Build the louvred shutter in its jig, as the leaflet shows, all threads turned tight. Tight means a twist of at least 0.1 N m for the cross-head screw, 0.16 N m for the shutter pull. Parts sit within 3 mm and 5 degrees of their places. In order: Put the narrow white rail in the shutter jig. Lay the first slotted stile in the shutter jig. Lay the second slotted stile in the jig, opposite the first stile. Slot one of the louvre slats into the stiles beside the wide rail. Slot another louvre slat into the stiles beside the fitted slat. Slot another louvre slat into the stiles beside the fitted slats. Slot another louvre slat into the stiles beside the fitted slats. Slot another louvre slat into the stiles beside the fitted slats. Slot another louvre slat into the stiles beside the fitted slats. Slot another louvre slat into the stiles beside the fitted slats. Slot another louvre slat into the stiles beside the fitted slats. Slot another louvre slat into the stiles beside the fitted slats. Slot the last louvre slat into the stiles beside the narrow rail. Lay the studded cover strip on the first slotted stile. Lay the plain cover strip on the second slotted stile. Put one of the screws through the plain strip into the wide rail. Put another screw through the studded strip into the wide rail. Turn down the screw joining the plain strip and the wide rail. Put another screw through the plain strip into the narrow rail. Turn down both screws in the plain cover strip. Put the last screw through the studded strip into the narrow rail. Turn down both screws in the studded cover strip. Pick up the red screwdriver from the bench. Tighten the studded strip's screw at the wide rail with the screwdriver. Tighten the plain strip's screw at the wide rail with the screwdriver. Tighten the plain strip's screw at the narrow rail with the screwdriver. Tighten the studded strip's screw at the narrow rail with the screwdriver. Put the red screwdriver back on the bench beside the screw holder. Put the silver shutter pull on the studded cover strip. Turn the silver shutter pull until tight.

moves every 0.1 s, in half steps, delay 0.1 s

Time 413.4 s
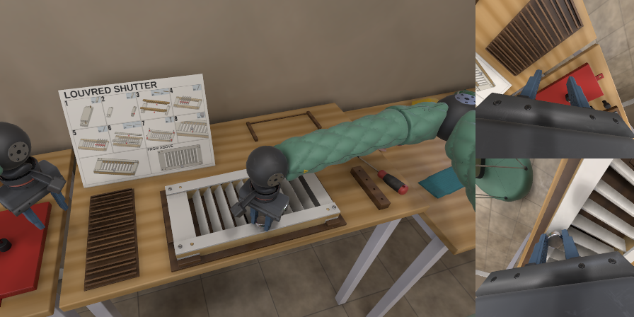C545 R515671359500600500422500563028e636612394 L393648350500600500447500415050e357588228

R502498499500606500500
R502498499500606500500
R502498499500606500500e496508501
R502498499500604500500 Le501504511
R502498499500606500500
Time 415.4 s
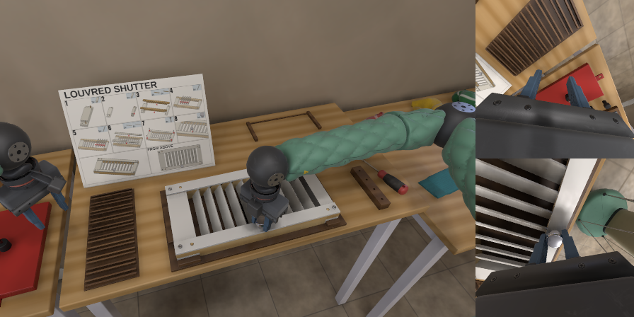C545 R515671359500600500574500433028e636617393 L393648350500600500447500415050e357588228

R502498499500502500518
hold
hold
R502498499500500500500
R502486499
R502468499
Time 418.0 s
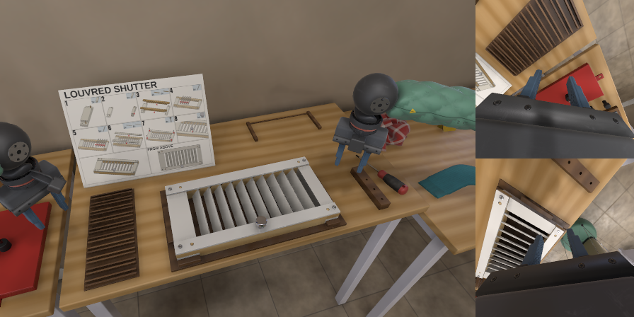C545 R573644385500600499589500454046e696606364 L393648350500600500447500415050e357588228

hold
hold
hold
hold
hold
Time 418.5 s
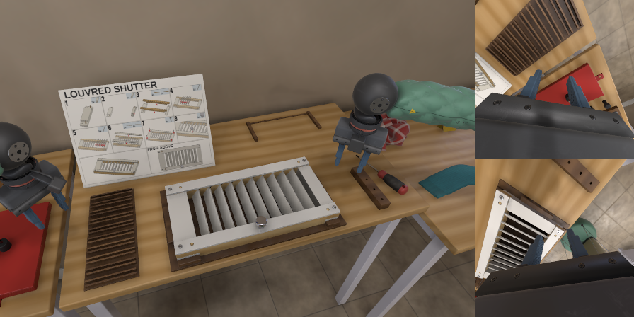C545 R573644385500600499589500454046e696606364 L393648350500600500447500415050e357588228

hold
hold
hold
hold
hold
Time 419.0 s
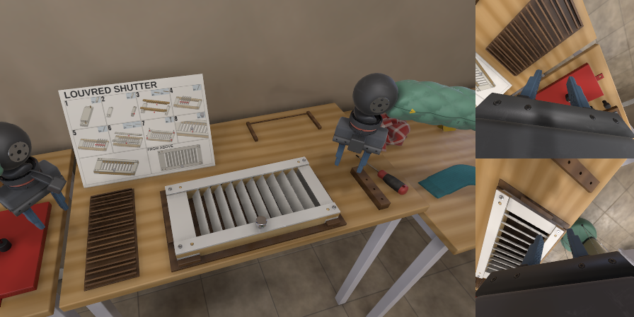C545 R573644385500600499589500454046e696606364 L393648350500600500447500415050e357588228

done
